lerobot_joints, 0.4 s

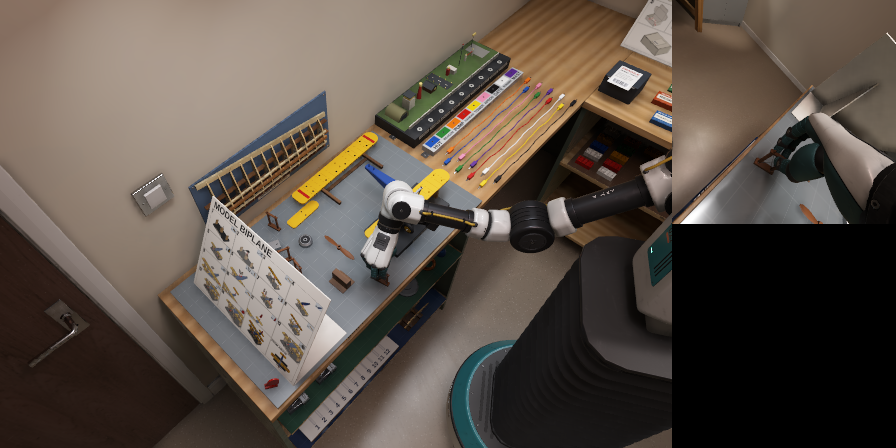R joints 46 -9 56 29 -88 -67, 588 -44 936, -1 1 -100, 25 97 0, 1, tips 15 38 124, 24 55 126, 7 54 126, -10 41 57, -21 40 52. Torso joints 449. Base. Camera 510 576 2071, 17 -54 -82, -97 -25 -4
{"j1.pos": 45.5, "j2.pos": -9.0, "j3.pos": 55.9, "j4.pos": 28.6, "j5.pos": -88.3, "j6.pos": -67.0, "grip.pos": 1, "thumb_x.pos": 15.4, "thumb_y.pos": 38.3, "thumb_z.pos": 124.1, "index_x.pos": 23.9, "index_y.pos": 55.0, "index_z.pos": 125.7, "middle_x.pos": 6.7, "middle_y.pos": 54.3, "middle_z.pos": 125.7, "ring_x.pos": -9.6, "ring_y.pos": 41.1, "ring_z.pos": 57.3, "little_x.pos": -21.3, "little_y.pos": 40.4, "little_z.pos": 52.1, "t1.pos": 449.5, "forward.pos": 0.0, "left.pos": 0.0, "turn_left.pos": 0.0}

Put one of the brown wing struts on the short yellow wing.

{"j1.pos": 45.4, "j2.pos": -7.3, "j3.pos": 64.9, "j4.pos": 30.4, "j5.pos": -95.5, "j6.pos": -62.4, "grip.pos": 0, "thumb_x.pos": 16.2, "thumb_y.pos": 50.5, "thumb_z.pos": 120.1, "index_x.pos": 22.5, "index_y.pos": 48.8, "index_z.pos": 123.5, "middle_x.pos": 5.5, "middle_y.pos": 48.3, "middle_z.pos": 122.7, "ring_x.pos": -10.2, "ring_y.pos": 43.6, "ring_z.pos": 55.4, "little_x.pos": -21.6, "little_y.pos": 42.1, "little_z.pos": 50.5, "t1.pos": 449.5, "forward.pos": 0.0, "left.pos": -0.1, "turn_left.pos": 0.0}
